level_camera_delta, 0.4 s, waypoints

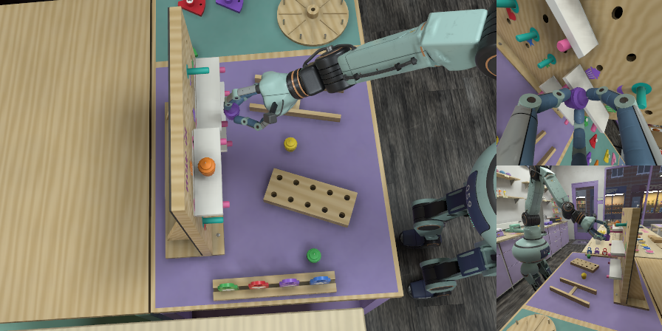R -92 1074 533, -84 54 -5, -32 -42 85, 28, tips 0 -23 146, 19 10 145, -19 11 146. Base. Camera 1368, -6 94 35, 100 6 0

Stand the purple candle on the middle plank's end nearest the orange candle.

R473502499500500500485t500507498i494495498m506495497
